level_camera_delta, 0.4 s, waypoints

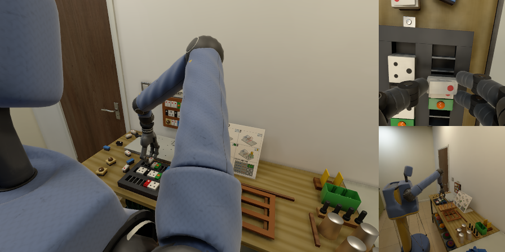R -217 653 861, 0 100 -1, 37 1 93, 38, tips 0 -31 176, 15 29 178, -15 30 178. Base. Camera 738, 1 45 89, 100 -2 0

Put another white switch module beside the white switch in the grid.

R500520500500500500485t500520493i500484495m500483495 B500500500
